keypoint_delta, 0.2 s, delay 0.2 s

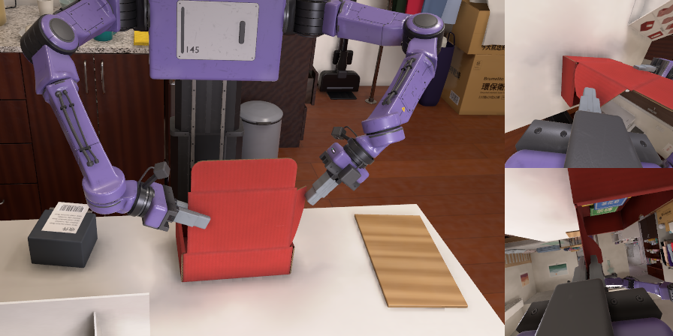R -54 705 975, 88 42 21, -24 1 97, 9. L 179 683 1049, -63 77 -12, -75 -64 -14, 0. Base. Camera 873, 4 51 86, 100 -7 0

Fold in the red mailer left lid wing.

R494505537503493475506506465 L458519533500500502500500502 B500500500
